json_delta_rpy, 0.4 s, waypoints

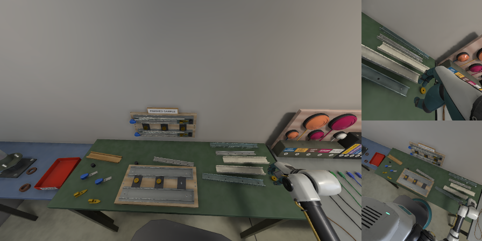R 445 -386 89, 0 0 -100, 100 -1 0, 35, tips 14 22 124, 24 72 125, 6 72 125, -10 40 66, -22 39 59. Base. Camera 76 7 698, 75 16 -64, 20 -98 -1

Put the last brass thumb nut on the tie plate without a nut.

{"arm": {"position": {"x": -1.0, "y": 0.7, "z": 1.1}, "rotation": {"roll": -0.3, "pitch": 0.1, "yaw": 0.6}, "grip": 0.37, "thumb": {"thumb_x": -0.4, "thumb_y": 0.1, "thumb_z": 0.0}, "index": {"index_x": 0.0, "index_y": -0.1, "index_z": 0.0}, "middle": {"middle_x": -0.2, "middle_y": 0.7, "middle_z": -0.1}, "ring": {"ring_x": -0.1, "ring_y": 0.2, "ring_z": -0.6}, "little": {"little_x": 0.2, "little_y": 0.0, "little_z": 0.1}}, "base": {"forward": 9.0, "left": -27.5, "turn_left": -1.3}}
